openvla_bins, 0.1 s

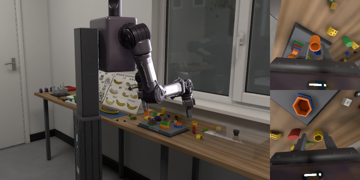R 338 169 1657, 16 97 19, 0 -19 98, 49. L 73 120 1762, 16 98 13, 35 -18 92, 33. Base. Camera 556, 1 -98 -19

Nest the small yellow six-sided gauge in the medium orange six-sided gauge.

136 129 131 128 138 130 114 142 128 126 128 122 127 1 128 128 128
